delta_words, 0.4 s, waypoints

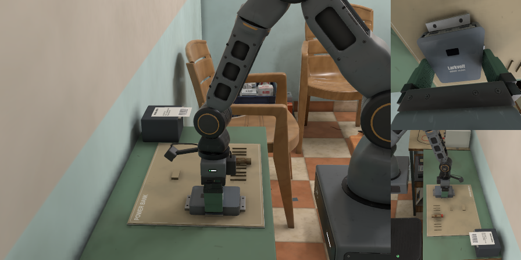R 23 587 989, 0 100 0, 10 0 100, 94. Base. Camera 620, -1 40 92, 100 4 0

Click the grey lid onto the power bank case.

R up 36 B500500500
